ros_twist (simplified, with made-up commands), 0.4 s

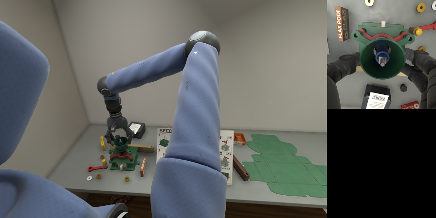R 623 132 183, 0 0 -100, -12 99 0, 69, tips 0 -47 177, 15 45 178, -15 45 178. Base. Camera 10 -239 798, 84 16 -51, 19 -98 -1

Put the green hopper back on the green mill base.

twist: {linear: {x: 0.001, y: 0.000, z: -0.006}, angular: {x: 0.00, y: 0.00, z: 0.00}}
gripper: {position: 0.055}
thumb: {thumb_x: 0.000, thumb_y: 0.000, thumb_z: 0.000}
index: {index_x: 0.000, index_y: 0.000, index_z: 0.000}
middle: {middle_x: 0.000, middle_y: 0.000, middle_z: 0.000}
cmd_vel: {linear: {x: 0.000, y: 0.000}, angular: {z: 0.000}}
